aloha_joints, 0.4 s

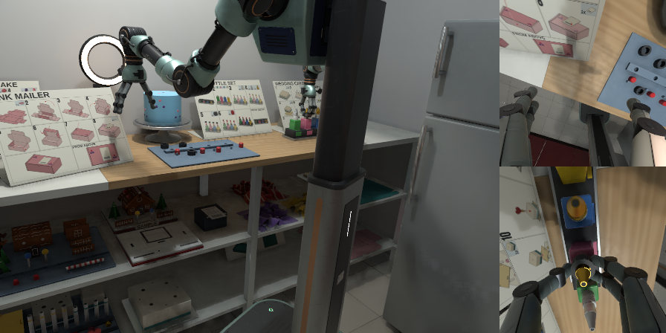R joints 22 56 42 52 -84 165, 393 -705 126, -2 4 -100, -92 40 3, 22, tips 0 -22 145, 12 19 146, -12 16 146. L joints 38 -6 78 -5 -115 91, 589 196 220, 0 0 -100, 0 -100 0, 126, tips 0 75 145, 12 -74 147, -12 -74 147. Torso joints 891. Base. Camera -520 997 466, 56 -76 -32, -79 -61 6
[0.659, -0.096, 1.357, -0.084, -2.015, 1.595, 1.00, 0.000, 0.075, 0.145, 0.012, -0.074, 0.147, -0.012, -0.074, 0.147, 0.378, 0.974, 0.740, 0.904, -1.469, 2.884, 0.18, 0.000, -0.022, 0.145, 0.012, 0.019, 0.146, -0.012, 0.016, 0.146, 0.891, 0.000, 0.000, 0.000]

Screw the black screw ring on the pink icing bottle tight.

[0.659, -0.097, 1.357, -0.084, -2.015, 1.595, 1.00, 0.000, 0.075, 0.145, 0.012, -0.074, 0.147, -0.012, -0.074, 0.147, 0.358, 0.981, 0.757, 0.925, -1.459, 2.885, 0.08, 0.000, -0.022, 0.145, 0.012, 0.019, 0.146, -0.012, 0.016, 0.146, 0.891, 0.000, 0.000, 0.000]
